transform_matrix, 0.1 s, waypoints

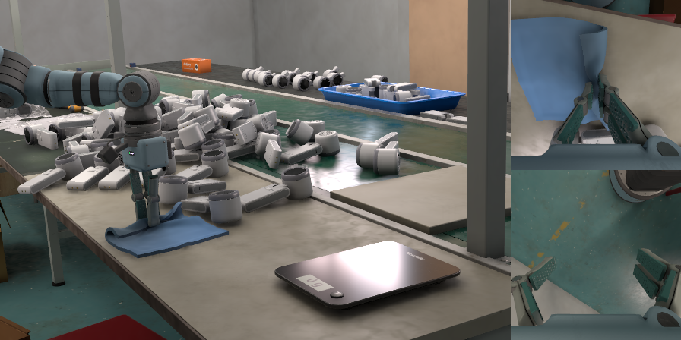R 430 -354 865, 0 0 -100, 0 100 0, 120. L 314 473 777, 0 0 -100, -81 58 0, 8. Camera 908 -738 1163, -30 93 -23, 95 29 -6
right matrix: -1.000 0.000 0.002 0.430 0.000 1.000 0.001 -0.354 -0.002 0.001 -1.000 0.865; gripper: 0.120
left matrix: -0.584 -0.812 0.002 0.314 -0.812 0.584 -0.005 0.473 0.003 -0.004 -1.000 0.777; gripper: 0.008

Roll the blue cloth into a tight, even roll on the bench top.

right matrix: -1.000 0.000 0.002 0.429 0.000 1.000 0.001 -0.354 -0.002 0.001 -1.000 0.864
left matrix: -0.584 -0.812 0.008 0.313 -0.812 0.584 -0.003 0.473 -0.002 -0.008 -1.000 0.778
